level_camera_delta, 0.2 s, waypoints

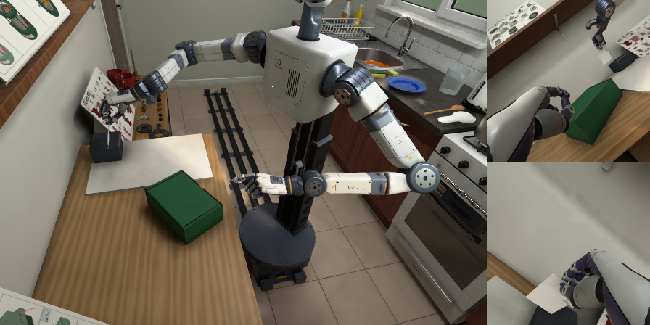R -473 586 922, -44 88 -17, -83 -47 -30, 0, tips 17 43 123, 23 53 125, 5 52 125, -11 46 119, -27 49 110. L 43 692 671, -67 74 0, 74 67 0, 0, tips 33 -78 94, 29 -110 122, 5 -40 64, -10 -38 59, -22 -37 54. Base. Camera 1654, 3 64 77, 100 -5 0

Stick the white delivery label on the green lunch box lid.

R541501460499492499500t500529485i496482491m500489494r499500500l500501500 L500500500t500500500i500500500m500501500r500500500l500500500 B500500500
